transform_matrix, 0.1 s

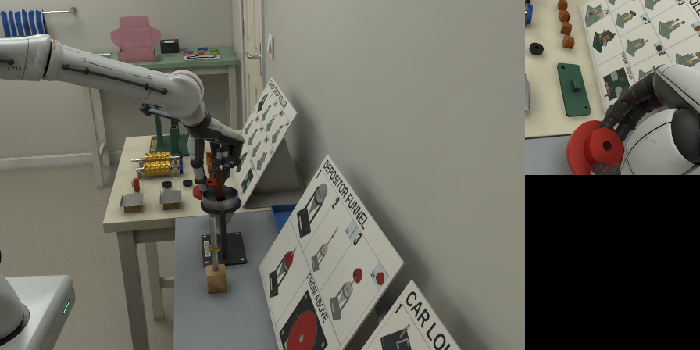R 507 347 124, -3 -1 -100, 50 87 -2, 40, tips 22 35 176, 34 97 178, 9 94 177, -14 61 80, -31 60 72. Base. Camera 607 -901 675, 2 92 -40, 100 -3 -2
matrix: -0.867 0.497 -0.027 0.507 0.498 0.867 -0.008 0.347 0.019 -0.020 -1.000 0.124; gripper: 0.040; thumb: 0.022 0.035 0.176; index: 0.034 0.097 0.178; middle: 0.009 0.094 0.177; ring: -0.014 0.061 0.080; little: -0.031 0.060 0.072
base: 0.000 0.000 0.000

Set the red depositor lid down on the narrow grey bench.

matrix: -0.795 0.607 -0.009 0.504 0.607 0.795 0.000 0.352 0.008 -0.005 -1.000 0.071; gripper: 0.025; thumb: 0.024 0.057 0.171; index: 0.031 0.083 0.174; middle: 0.009 0.088 0.175; ring: -0.014 0.061 0.079; little: -0.030 0.059 0.072
